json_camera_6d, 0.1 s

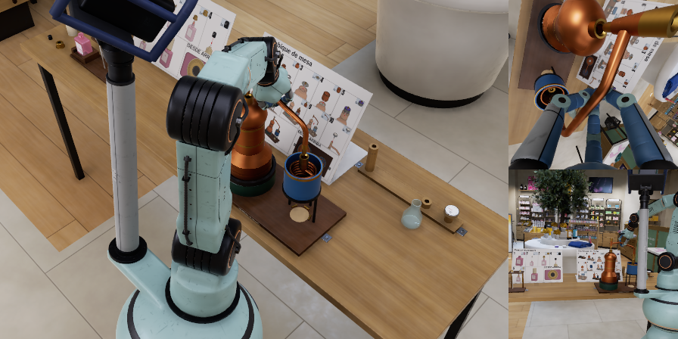R 58 -171 1447, 20 26 94, 71 -71 4, 0, tips 0 -6 147, 6 3 146, -4 4 147. Base. Camera 1307, 0 -68 -73
{"arm": {"position": [0.058, -0.171, 1.447], "rotation": [-0.678, -0.658, 0.329, 0.706, -0.707, 0.042], "gripper": 0.000, "thumb": [0.000, -0.006, 0.147], "index": [0.006, 0.003, 0.146], "middle": [-0.004, 0.004, 0.147]}, "base": [0.000, 0.000, 0.000]}

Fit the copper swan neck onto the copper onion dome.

{"arm": {"position": [0.058, -0.169, 1.447], "rotation": [-0.678, -0.656, 0.332, 0.706, -0.706, 0.045], "gripper": 0.022, "thumb": [0.000, 0.015, 0.134], "index": [-0.016, -0.010, 0.128], "middle": [0.021, -0.012, 0.126]}, "base": [0.000, 0.000, 0.000]}
